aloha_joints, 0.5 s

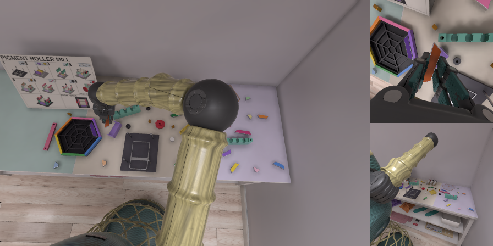R joints 116 6 52 102 -59 -43 60, 644 181 141, -6 20 -98, 24 -95 -21, 18. Torso joints 692. Base. Camera 367 -207 1000, 36 2 -93, 19 -98 5
[2.016, 0.101, 0.905, 1.772, -1.028, -0.743, 1.040, 0.16, 0.692, 0.000, 0.000, 0.000]

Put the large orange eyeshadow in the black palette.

[2.062, -0.146, 0.887, 1.697, -0.994, -0.590, 1.463, 0.07, 0.691, 0.000, 0.000, 0.000]
